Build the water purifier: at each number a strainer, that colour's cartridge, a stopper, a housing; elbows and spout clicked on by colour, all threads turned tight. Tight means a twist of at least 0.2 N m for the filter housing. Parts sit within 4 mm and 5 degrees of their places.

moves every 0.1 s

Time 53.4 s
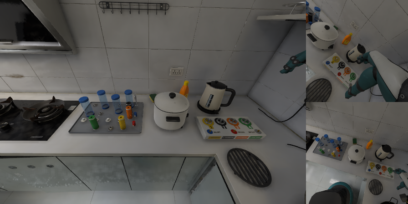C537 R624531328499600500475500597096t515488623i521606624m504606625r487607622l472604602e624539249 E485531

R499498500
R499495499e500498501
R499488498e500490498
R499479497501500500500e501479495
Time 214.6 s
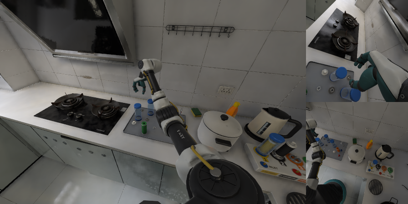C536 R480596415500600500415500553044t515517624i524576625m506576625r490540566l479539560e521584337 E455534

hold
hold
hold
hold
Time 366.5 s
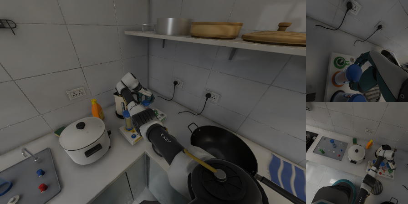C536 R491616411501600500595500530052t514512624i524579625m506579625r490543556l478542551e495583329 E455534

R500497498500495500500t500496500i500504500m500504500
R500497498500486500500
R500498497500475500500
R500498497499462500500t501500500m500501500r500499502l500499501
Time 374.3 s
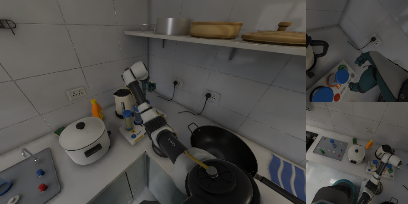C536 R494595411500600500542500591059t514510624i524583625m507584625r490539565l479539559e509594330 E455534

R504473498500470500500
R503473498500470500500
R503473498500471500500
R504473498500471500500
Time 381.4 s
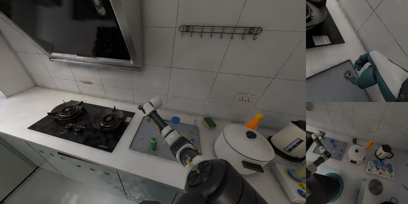C536 R496652411500600500467500594024t515527625i524566625m506566625r490540566l479539559e538616317 E455534

R499516498
R500505498
R500498499
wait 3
R500498499
hold
hold
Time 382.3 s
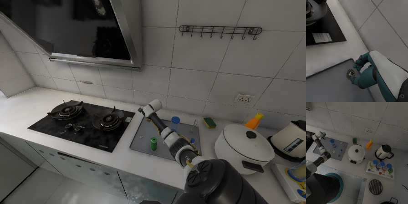C536 R496655411500600500467500594024t515527625i524566625m506566625r490540566l479539559e538617316 E455534

R500503499
R500508499
R500513499
R500513499
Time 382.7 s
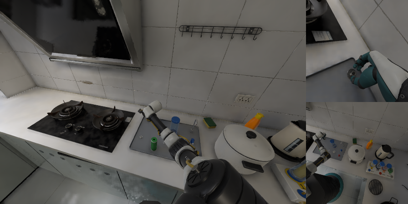C536 R496658411500600500467500594024t515527625i524566625m506566625r490540566l479539559e537617315 E455534

R500509498
hold
hold
Rt500506500i500496501m500496501
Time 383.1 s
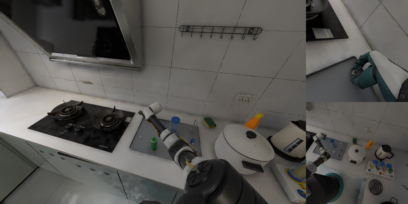C536 R496661411500600500467500594024t515527625i524566625m506566625r490540566l479539559e536618315 E455534

hold
Rt500506500i500495500m500496500
Rt500501499i500493499m500500499
Ri500493499m500500499
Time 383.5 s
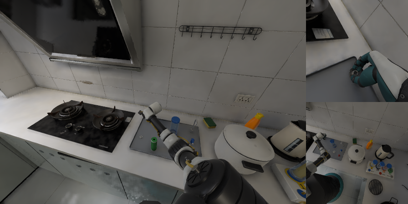C536 R496661411500600500467500594018t515530625i524561626m506563625r490540566l479539559e536618315 E455534

Rt500506498i500497499m500498499
Rt501512497i499496498m500496499r500500498l500500499
Rt501514497m500495499r500500497l500500497
R500498499t502514497i498494498m500496499
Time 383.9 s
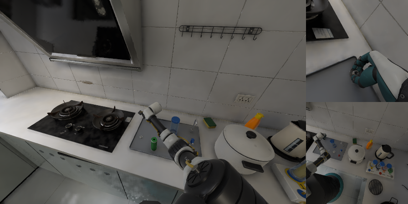C536 R496661411500600500467500594016t514531624i524562626m506561624r490540564l479539558e536618315 E455534

Rt502514496r500500497
R500496499t502515496i498492498m500495499r500500497l500500498
R500489499t502516495m499495498l500500498
R501479499t503517495i498491497m499494498r500500497l500501498
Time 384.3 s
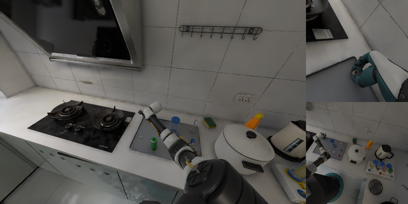C536 R496659411500600500467500594015t514532625i524562626m506561625r490540561l479539555e537618315 E455534

R503469502500499500500t503518494l501501498
R505462505500498500500t503519494i498490497m500493498r500501498l501501498
R508452510500496500500t502514496i499492498m500496499r500501498l500501498
R509444512500495500500
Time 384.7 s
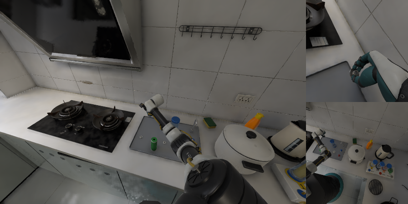C536 R498644414500600500464500593015t514532625i524562626m506561625r491541558l479541553e539613319 E455534

R511438513500495500500m500496498r499501498l500501498
R511437513500495500500
R511436513500495500500
R511437513500495500500r500502499l500500499
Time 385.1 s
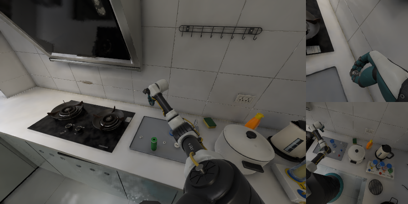C536 R502621420500600500457500591015t513532625i524562626m506562625r490541556l479542551e541603327 E455534

R511437513500495500500
R511440512500496500500
R509448510500496500500
R507460507500497500500
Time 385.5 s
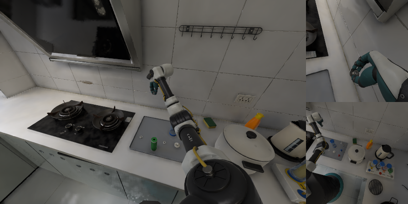C536 R506600425500600500452500588015t513532625i524562626m506562625r490543556l478542551e537590335 E455534

R503476503
hold
R500498498
hold
hold
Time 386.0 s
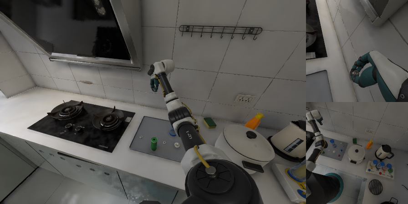C536 R507597425500600500452500588015t513532625i524562626m506562625r490543556l478542550e535586336 E455534

hold
hold
B498498495
B496495487
B492491477
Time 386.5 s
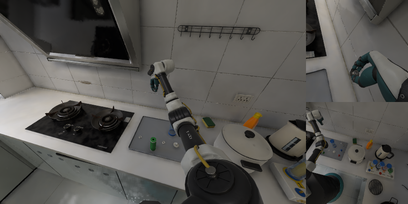C536 R507597425500600500452500588015t513532625i524562626m506562625r490543556l478542550e536586336 E455534

B489487468
B485483458
B483479450
B479477442
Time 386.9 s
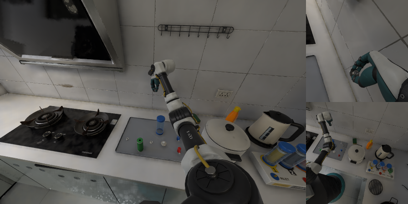C536 R508597425500600500452500588015t513532625i524562626m506562625r490543556l478542550e536586336 E455534

B477475435
B474472429
B473470424
B472469421
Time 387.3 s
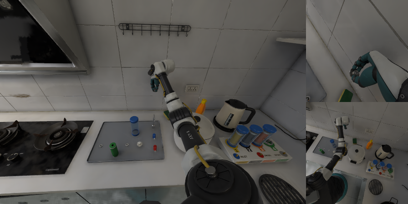C536 R507596425500600500452500588015t513532625i524562626m506562625r490543556l478542550e536586336 E455534

B470469417
B469468416
B469468416
B470467415
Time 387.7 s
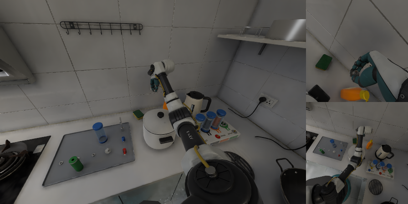C536 R507596425500600500452500588015t513532625i524562626m506562625r490543556l478542550e535586336 E455534

B470468417
B472469421
B473471426
B475473430
